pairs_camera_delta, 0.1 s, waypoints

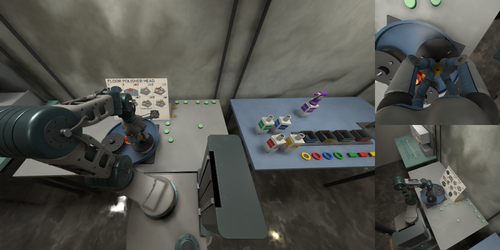R -267 69 705, -1 62 79, -40 72 -57, 22, tips 0 -20 157, 20 0 157, 0 21 157, -21 0 157. Base. Head -90 52. Camera 743, 0 -62 -79

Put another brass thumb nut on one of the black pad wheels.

position x=+2 y=-2 z=+2 rotation rx=+0.0 ry=+0.2 rz=+0.1 grip=-14 thumb thumb_x=+0 thumb_y=+24 thumb_z=-14 index index_x=-34 index_y=+0 index_z=-22 middle middle_x=+0 middle_y=-36 middle_z=-25 ring ring_x=+34 ring_y=+0 ring_z=-22 | base forward=-1 left=+0 turn_left=+0.0 | head pan=+0.1 tilt=+0.0
